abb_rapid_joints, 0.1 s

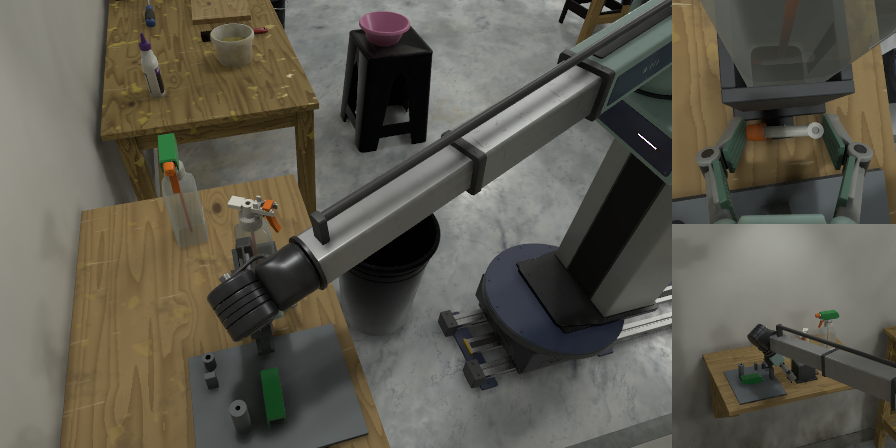R joints -20 82 260 260 -28 -102 -70, 927 212 822, -15 -54 -83, -99 6 14, 72. Torso joints 654. Camera 954 719 1543, -20 -67 -72, -96 28 1
MoveAbsJ [-20.1,82.2,260.2,259.7,-27.6,-102.1,-69.7], vmax, fine, tool0;
g_MoveTo 72.4;
Set_torso [653.8];

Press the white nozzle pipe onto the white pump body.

g_MoveTo 62.0;
